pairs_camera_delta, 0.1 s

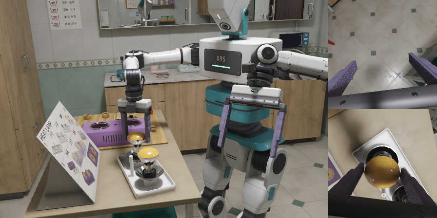R -111 120 1282, 4 95 30, 92 8 -37, 89. L 218 103 823, -23 96 -15, -85 -13 51, 128. Base. Camera 625, -4 -95 -30

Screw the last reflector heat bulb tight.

R: position x=+0 y=+0 z=+0 rotation rx=+0.0 ry=+0.1 rz=+0.0 grip=-15 | base forward=+0 left=+0 turn_left=+0.0
